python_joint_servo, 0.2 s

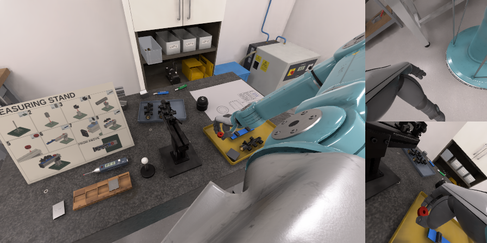R joints 36 101 -88 115 -1 -27 109, 283 -528 921, 0 0 -100, 93 -38 0, 25, tips 15 24 125, 21 64 126, 4 64 126. L joints -26 29 -32 63 -1 -16 43, 9 325 582, -47 0 -88, -88 0 47, 96, tips 15 12 123, 21 -106 124, 4 -106 125. Torso joints 417. Base. Head -48 45. Camera 90 -60 1477, 47 -53 -71, -74 -67 0
right.servo_j([0.628, 1.769, -1.540, 2.010, -0.013, -0.468, 1.904])
right.gripper.move(0.025)
right.move_thumb(0.015, 0.024, 0.125)
right.move_index(0.021, 0.064, 0.126)
right.move_middle(0.004, 0.064, 0.126)
left.servo_j([-0.453, 0.512, -0.563, 1.100, -0.016, -0.287, 0.755])
left.gripper.move(0.096)
left.move_thumb(0.015, 0.012, 0.123)
left.move_index(0.021, -0.106, 0.124)
left.move_middle(0.004, -0.106, 0.125)
torso.move(0.417)
base.move(0.000, 0.000, 0.000)
head.move(-0.839, 0.785)

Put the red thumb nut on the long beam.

right.servo_j([0.526, 1.867, -1.385, 1.941, 0.096, -0.203, 1.698])
right.gripper.move(0.009)
right.move_thumb(0.015, 0.033, 0.123)
right.move_index(0.021, 0.059, 0.124)
right.move_middle(0.004, 0.060, 0.125)
left.servo_j([-0.452, 0.511, -0.564, 1.099, -0.016, -0.287, 0.755])
head.move(-0.841, 0.787)
